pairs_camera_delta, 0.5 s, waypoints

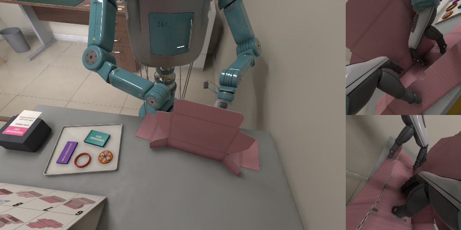R 36 92 672, -5 63 78, 86 43 -28, 52, tips 16 14 124, 21 82 125, 4 79 125. L 158 68 654, -9 75 65, 28 -61 74, 87, tips 25 1 126, 21 -101 126, 4 -101 125. Base. Camera 1333, 5 -63 -77

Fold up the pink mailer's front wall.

R: position x=-8 y=+8 z=+14 rotation rx=+1.4 ry=-1.7 rz=+1.5 grip=-1 thumb thumb_x=+0 thumb_y=+0 thumb_z=+0 index index_x=+0 index_y=-9 index_z=+0 middle middle_x=+0 middle_y=+6 middle_z=+1 | L: position x=-4 y=-12 z=+18 rotation rx=+11.6 ry=+15.9 rz=+10.5 grip=+4 thumb thumb_x=-11 thumb_y=+4 thumb_z=-1 index index_x=+0 index_y=+0 index_z=+0 middle middle_x=+0 middle_y=+0 middle_z=+0 | base forward=+0 left=+0 turn_left=+0.0
